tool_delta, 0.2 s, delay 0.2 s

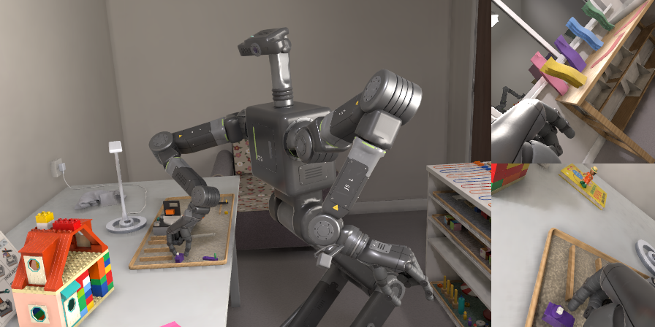R -263 661 1480, 0 100 0, -95 0 32, 14, tips 15 27 124, 15 67 126, 6 44 74, -10 40 66, -21 39 59. L 305 527 883, 44 89 -9, -76 42 49, 35, tips 15 -12 124, 15 -81 125, 7 -44 74, -10 -41 66, -22 -39 60. Base. Camera 696, -2 24 97, 100 7 0

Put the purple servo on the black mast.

R500500501500500500492t500506500i500494500m500500500r500500501l500500500 L500500500500500500501t500500500i500500500m499500499r500500500l500500500 B500500500
